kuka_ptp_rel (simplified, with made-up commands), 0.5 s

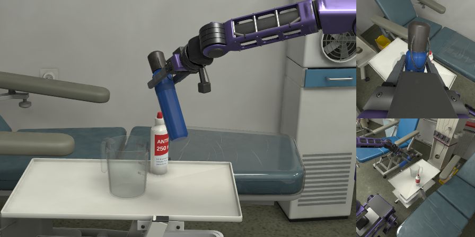R joints -40 37 -57 88 -19 38 76, 642 -144 394, 41 -67 -61, -89 -45 -11, 51. Torso joints 58. Camera 842 1350 825, -15 -93 -33, -99 16 2

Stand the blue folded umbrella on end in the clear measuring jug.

PTP_REL {A1 -6.26, A2 16.11, A3 -14.04, A4 1.06, A5 -8.66, A6 -15.41, A7 13.01}
GRIP(41.0)
